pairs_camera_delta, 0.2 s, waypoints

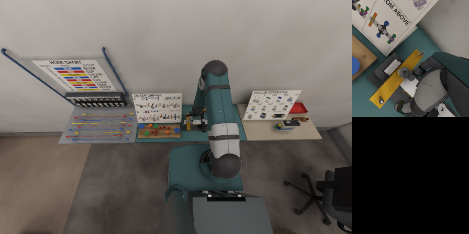R 134 43 1020, 3 80 60, -5 -60 80, 31, tips 15 16 124, 15 80 126, 7 43 74. Head 0 62. Camera 1037, 0 -47 -88

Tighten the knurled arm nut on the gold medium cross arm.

position x=-4 y=+12 z=-6 rotation rx=+0.0 ry=-0.2 rz=-0.4 grip=-2 thumb thumb_x=+0 thumb_y=+0 thumb_z=+0 index index_x=+0 index_y=-4 index_z=+0 middle middle_x=+0 middle_y=+0 middle_z=+0
